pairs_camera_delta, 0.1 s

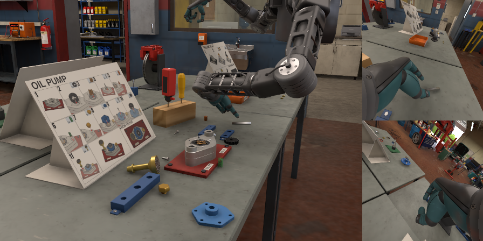R 71 -517 1812, -1 96 29, -100 -3 4, 13, tips 17 27 107, 17 67 108, 6 43 74, -10 41 66. L 217 -29 1380, 67 71 22, 8 23 -97, 20, tips 15 -24 126, 14 -74 128, 6 -43 75, -10 -40 66. Base. Camera 417, 1 -96 -29

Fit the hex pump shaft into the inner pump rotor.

R: position x=+0 y=+0 z=+0 | L: position x=+0 y=+0 z=+0 grip=+48 thumb thumb_x=+0 thumb_y=+36 thumb_z=-3 index index_x=+1 index_y=-33 index_z=-5 middle middle_x=+0 middle_y=+0 middle_z=+0 ring ring_x=+0 ring_y=+0 ring_z=+0
